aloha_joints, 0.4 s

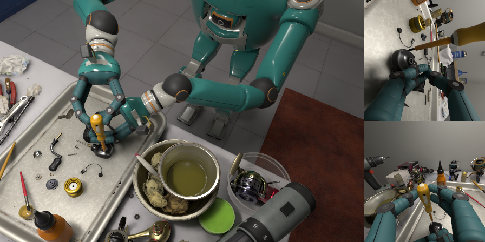R joints 103 53 -45 86 -135 38 -49, 793 -46 903, 82 51 -25, 49 -86 -16, 18, tips 0 -18 145, 12 15 146, -12 18 146. L joints 93 22 -28 75 -149 48 -6, 775 -88 782, 73 -56 -39, 10 -47 88, 0, tips 0 7 145, 12 -1 145, -12 -2 146. Torso joints 230. Camera 1026 223 1375, -55 -20 -81, -46 88 9
[1.628, 0.380, -0.490, 1.301, -2.600, 0.839, -0.108, 0.00, 0.000, 0.007, 0.145, 0.012, -0.001, 0.145, -0.012, -0.002, 0.146, 1.806, 0.919, -0.784, 1.509, -2.354, 0.668, -0.857, 0.14, 0.000, -0.018, 0.145, 0.012, 0.015, 0.146, -0.012, 0.018, 0.146, 0.230]

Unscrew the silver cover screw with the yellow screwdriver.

[1.625, 0.378, -0.490, 1.295, -2.597, 0.831, -0.111, 0.00, 0.000, 0.006, 0.144, 0.012, -0.003, 0.146, -0.012, -0.002, 0.146, 1.789, 0.873, -0.753, 1.546, -2.527, 0.775, -0.721, 0.02, 0.000, -0.002, 0.139, 0.012, 0.003, 0.141, -0.012, 0.003, 0.140, 0.230]
